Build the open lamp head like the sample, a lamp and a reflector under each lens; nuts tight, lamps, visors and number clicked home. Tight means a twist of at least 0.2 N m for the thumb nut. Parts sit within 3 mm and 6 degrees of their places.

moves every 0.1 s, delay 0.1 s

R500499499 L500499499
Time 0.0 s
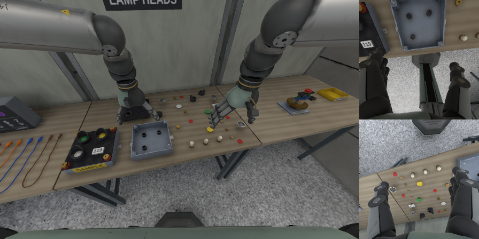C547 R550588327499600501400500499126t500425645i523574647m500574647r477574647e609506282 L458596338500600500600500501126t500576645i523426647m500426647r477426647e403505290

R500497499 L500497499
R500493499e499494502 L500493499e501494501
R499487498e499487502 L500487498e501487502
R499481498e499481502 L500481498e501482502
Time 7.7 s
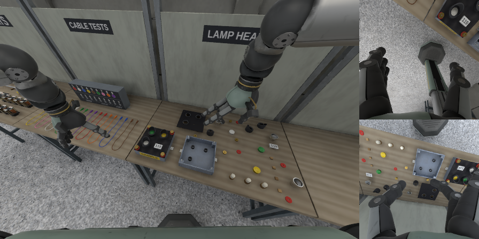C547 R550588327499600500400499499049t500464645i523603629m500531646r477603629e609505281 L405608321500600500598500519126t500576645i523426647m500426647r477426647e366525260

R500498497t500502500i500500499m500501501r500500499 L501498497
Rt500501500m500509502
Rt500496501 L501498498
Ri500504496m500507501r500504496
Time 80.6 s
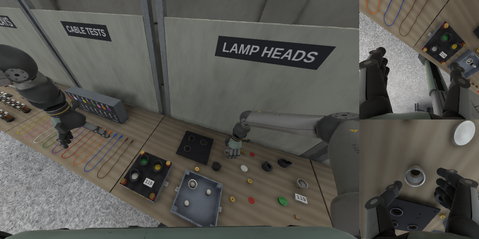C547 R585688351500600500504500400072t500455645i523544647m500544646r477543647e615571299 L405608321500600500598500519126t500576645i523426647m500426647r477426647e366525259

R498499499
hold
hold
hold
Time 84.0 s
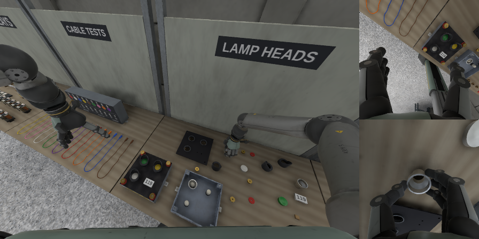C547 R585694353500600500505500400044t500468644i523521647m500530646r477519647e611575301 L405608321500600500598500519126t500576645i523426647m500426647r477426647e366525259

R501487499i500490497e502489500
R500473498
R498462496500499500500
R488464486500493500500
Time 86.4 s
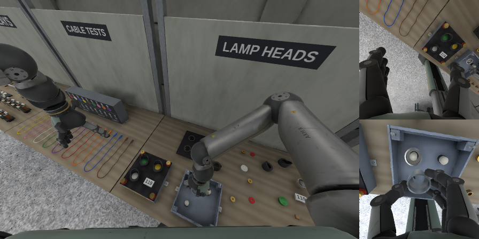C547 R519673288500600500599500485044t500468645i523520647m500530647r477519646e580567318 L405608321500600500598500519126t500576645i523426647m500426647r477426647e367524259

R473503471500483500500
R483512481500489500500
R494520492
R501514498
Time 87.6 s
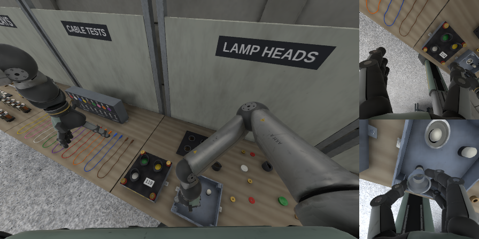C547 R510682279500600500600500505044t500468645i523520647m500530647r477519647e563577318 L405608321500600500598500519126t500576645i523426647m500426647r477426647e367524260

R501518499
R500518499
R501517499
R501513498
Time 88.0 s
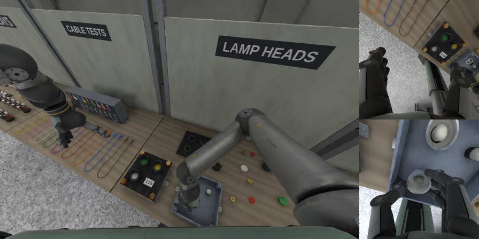C547 R510691279500600500600500505044t500468645i523520647m500530647r477519647e563584317 L405608321500600500598500519126t500576645i523426647m500426647r477426647e367524260

R501508499
R501503499
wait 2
Rt500508499i500496499m500495499r500496499
R501499499t500499500i500499500m500499500r500499500
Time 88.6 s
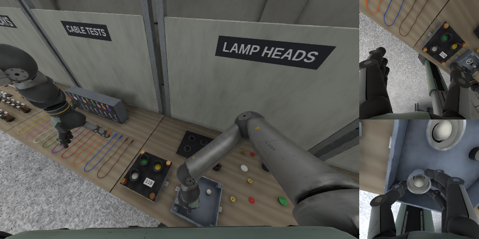C547 R510693279500600500600500505044t500468645i523520646m500530646r477518647e563585316 L405608321500600500598500519126t500576645i523426647m500426647r477426647e367524260

Ri500501500m500501500r500501500
hold
Rt500500499i500501500m500501500r500502500
Rt500499500i500501500m500502500
Rt500495500i500505500m500505500r500506500
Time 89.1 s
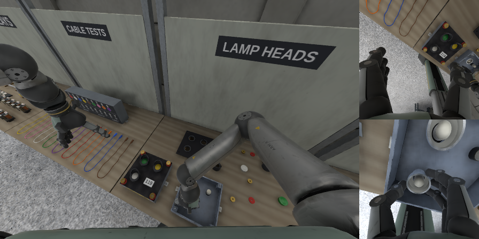C547 R510693279500600500600500505048t500466645i523522647m500531647r477520647e563585316 L405608321500600500598500519126t500576645i523426647m500426647r477426647e367524260

R501498499t500491500i500514499m500508500r500514499
R501489499t500489500i500519499m500510500r500519499
R503479500500501500500t500488500i500518500m500511500r500519500
R513471501500504500500t500492500
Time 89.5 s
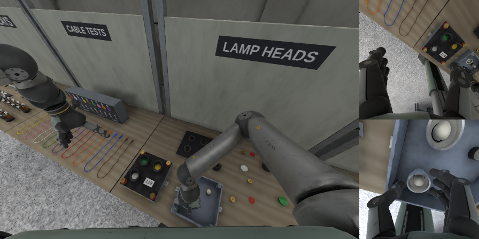C547 R510691279500600500600500505061t500459645i523533646m500538647r477532647e563584317 L405608321500600500598500519126t500576645i523426647m500426647r477426647e367524260

R526469502500508500500t500496500m500504500
R540481504500513500500t500499500i500502500m500501500r500502500e543480499
R552493506500517500500t500501500m500499500e557486491
R556500506500519500500t500502500e572497481
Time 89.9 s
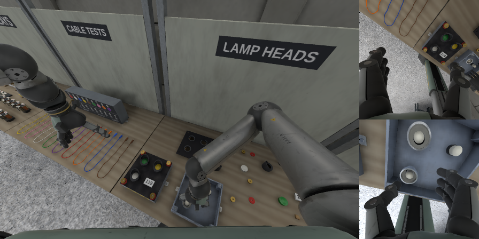C547 R523680281500600500599500490075t500452645i523544647m500545647r477544647e582574316 L406608321500600500598500519126t500576645i523426647m500426647r477426647e368524260

R556500506500519500500e579502470
R556500505499519500500e580503458
R556500505500519500500e576499449
R555501506500519500500e565492446
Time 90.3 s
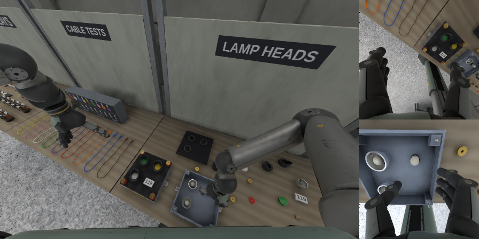C547 R547680283499600499593501462073t500454645i523544647m500545647r477544647e615574299 L405607321500600500598500519126t500576645i523426647m500426647r477426647e366524259

R556501506500519500500e559492438
R555501507500519500500e550494435
R556501507500519499500
R556501506500519499500
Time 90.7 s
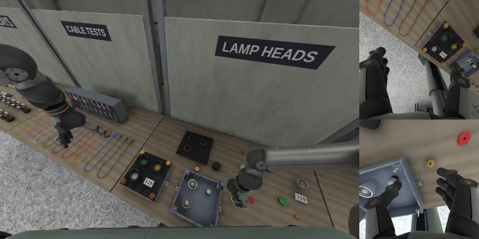C547 R568681286499600500580501440073t500454645i523544647m500544647r477544647e633572279 L405608321500600500598500519126t500576645i523426647m500426647r477426647e366524260

R554500507501519500500
R556500507500519500500
R556500507500519500500
R556500507500519499500
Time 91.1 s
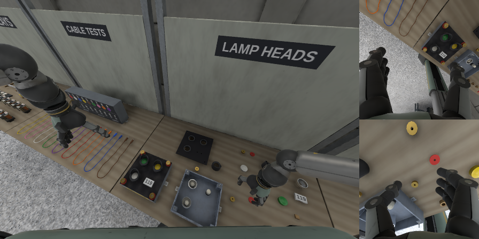C547 R596681290499600500557500418073t500454645i523544647m500544647r477544647e645566251 L405608321500600500598500519126t500576645i523426647m500426647r477426647e366524260

R556501506500519499500
R554501507500518499500
R554500507500518500500
R554500507500519500500
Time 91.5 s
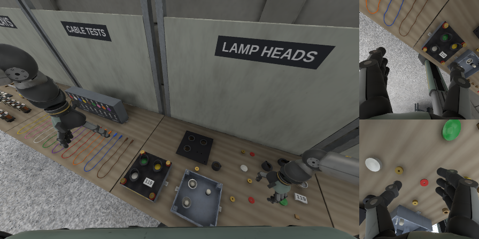C547 R620681293499600500532500405073t500454645i523544647m500544647r477544647e646563240 L405608321500600500598500519126t500576645i523426647m500426647r477426647e366524260

R555500507500519499500
R555500507500519499500
R555500507500519499500
R555501506500519499500
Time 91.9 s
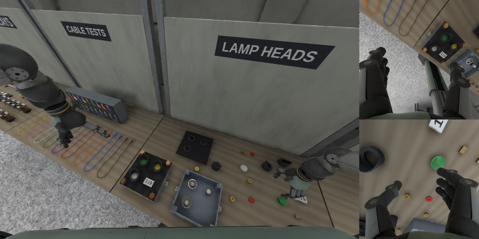C547 R641682296499600500507500400073t500454645i523544647m500544647r477544647e646563238 L405608321500600500598500519126t500576645i523426647m500426647r477426647e366524260

R555500506500518499500
R555500507500518499500
R552501507500518499500
R544503505500515499500e496505526
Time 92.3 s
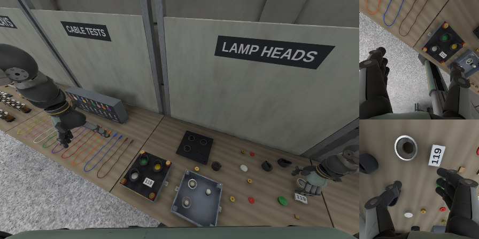C547 R669682299499600500475499403073t500454645i523544647m500544647r477544647e645565246 L405608321500600500598500519126t500576645i523426647m500426647r477426647e366524260

R532506503500511499500
R517510502501506499500
R505515498
R500509499
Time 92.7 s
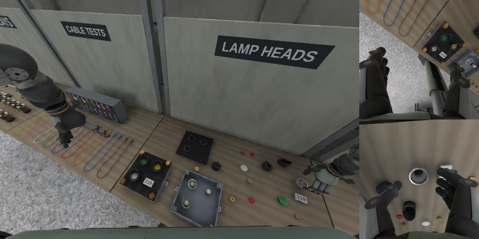C547 R680686301499600500462500407073t500454645i523544647m500544647r477544647e643568254 L405608321500600500598500519126t500576645i523426647m500426647r477426647e366524260

R499502499500500500500
hold
hold
R497501501t500502500i500498500m500498500r500499500
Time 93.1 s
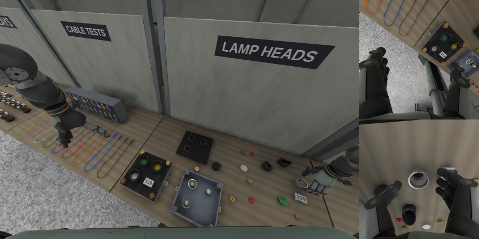C547 R680688301499600500462500407073t500454645i523544647m500544647r477544647e643568255 L405608321500600500598500519126t500576645i523426647m500426647r477426647e366524260

R496504502t500505500i500495500m500495500r500495500
R497508501
R498511500t500505500i500495500m500495500r500495500
R498509499t500505500i500495500m500495500r500495500
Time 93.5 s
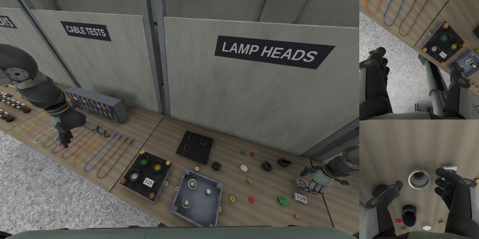C547 R680690302499600500462500407067t500457645i523541647m500541647r477541647e643570256 L405608321500600500598500519126t500576645i523426647m500426647r477426647e366524260

R499506499t500505500
Rt500503500i500499500m500499500r500498500
R499499499t500508499i500496499m500496499r500496499
Rt500501500i500499500m500499500r500499500
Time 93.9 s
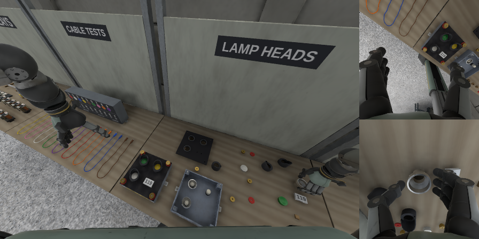C547 R679694301499600500462499407058t500462645i523536647m500537647r477536647e642571258 L405608321500600500598500519126t500576645i523426647m500426647r477426647e366524260

Rm500499500
Rt500501500i500499500m500499500r500499500
Rt500505500i500495500m500495500r500495500
Rt500505500
Rt500505500i500495500m500495500r500495500
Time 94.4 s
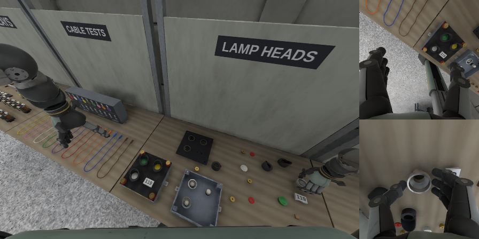C547 R679694302499600500462500407050t500466645i523533646m500533646r477533647e642571258 L405608321500600500598500519126t500576645i523426647m500426647r477426647e366524260

Rt500505500i500495500m500495500r500495500
Rt500499500i500495500m500501500r500495500
Rt500499500i500495500r500495500
Ri500495500r500495500
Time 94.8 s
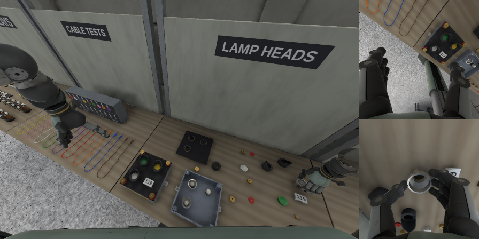C547 R679694302499600500462500407047t500467645i523527647m500533647r477527647e642571258 L405608321500600500598500519126t500576645i523426647m500426647r477426647e366524260

Ri500495500r500495500
Ri500495500r500495500
Ri500495500r500495500
Ri500499500r500495500
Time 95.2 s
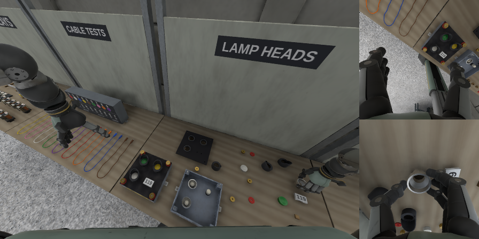C547 R679694302499600500462500407049t500467645i523522647m500533647r477522647e642571258 L405608321500600500598500519126t500576645i523426647m500426647r477426647e366524260

Rt500503500i500499500m500499500r500499500
Rt500510498i500497499m500495499r500497499
Rt500516497i500493498m500492499r500494498
hold
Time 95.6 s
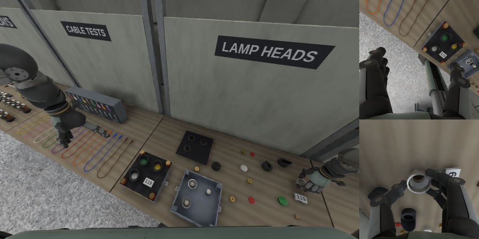C547 R679694302499600500462500407046t500468645i523521647m500531646r477521647e642571258 L405608321500600500598500519126t500576645i523426647m500426647r477426647e366524260

Rt500514496i500491497m500492499r500491497
R499494499t500514496
R497489499
R488483498500499500500t500515496r500491497
R476481497500498500500i500491498
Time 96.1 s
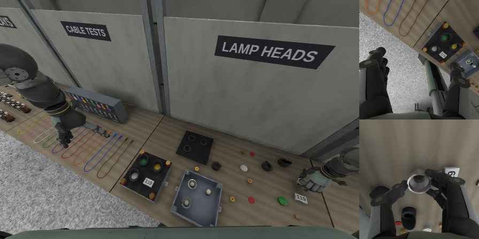C547 R678691302499600500462500407044t500469645i523521646m500531646r477520647e643569255 L405608321500600500598500519126t500576645i523426647m500426647r477426647e366524260

R462483496500497500500m500491499
R451488495500495500500t500516496r500490497
R447491495500495500500m500491498
R446492495500495500500
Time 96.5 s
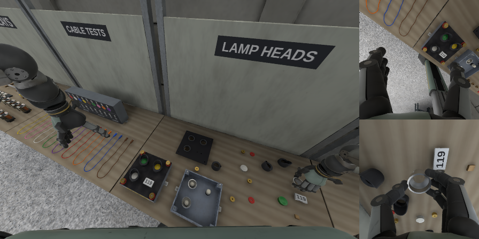C547 R661685300500600500468500405044t500469645i523521647m500531647r477520647e646564245 L405608321500600500598500519126t500576645i523426647m500426647r477426647e366524260

R446492496500495500500
R447492495500495501500
R447492495500495501500
R447492494500496500500
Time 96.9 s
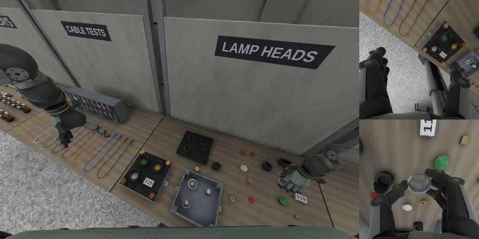C547 R639682299500600500475500403044t500469645i523521647m500531646r477520647e646563241 L405608321500600500598500519126t500576645i523426647m500426647r477426647e366524260

R447492495500496500500
R448492495500495501500
R448492495500495501500
R447491495500495501500e497501524
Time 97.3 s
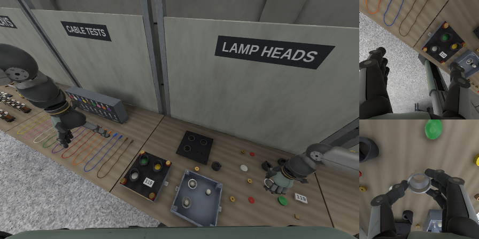C547 R616679297500600500481500402044t500469645i523521647m500531646r477520647e646564245 L405608321500600500598500519126t500576645i523426647m500426647r477426647e366524260

R448492495500495500500
R449491496500495500500
R448492494499495501500
R447492495500496501500
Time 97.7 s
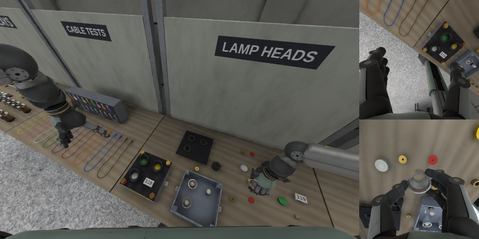C547 R593675296500600500489500401044t500469645i523521647m500531646r477520647e642566259 L405608321500600500598500519126t500576645i523426647m500426647r477426647e366524260

R449493495500496500500
R448492495500495500500e474504553
R449492495500495500500
R449492496500495500500
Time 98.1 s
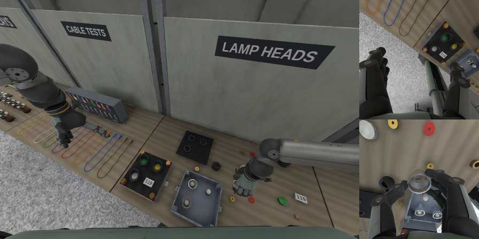C547 R573673294500600500495500400044t500469645i523521647m500531646r477520647e636568275 L405608321500600500598500519126t500576645i523426647m500426647r477426647e366524260

R448492495500495500500
R449493495500495501500
R456502495500496501500
R467513496500498500500e461513528
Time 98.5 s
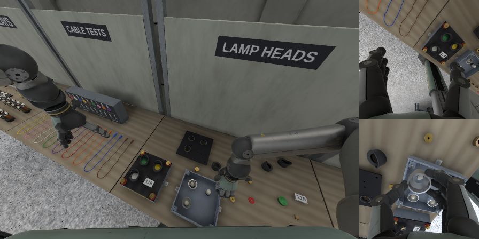C547 R548670292499600500503500400044t500469645i523521647m500531646r477520647e614573300 L405608321500600500598500519126t500576645i523426647m500426647r477426647e367524260

R482520497500499500500
R495522499
R502514499
hold
